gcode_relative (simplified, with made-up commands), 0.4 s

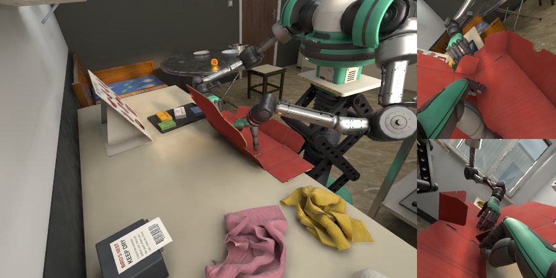R 473 -104 839, -8 50 -86, -17 85 50, 0, tips 14 39 124, 22 48 125, 4 50 124, -12 51 122, -28 53 110. L 424 78 815, 2 -2 -100, -32 95 -3, 96, tips 15 11 123, 21 -104 125, 5 -105 125, -13 -107 122, -28 -105 102. Base. Camera 717 743 1298, -18 -82 -54, -96 26 -8

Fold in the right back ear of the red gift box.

T1 G91 G1 X-39.2 Y26.8 Z0.5 A-0.4 B0.1 C2.2 S0.0
T2 M100 (middle) -0.5 -2.0 -0.8
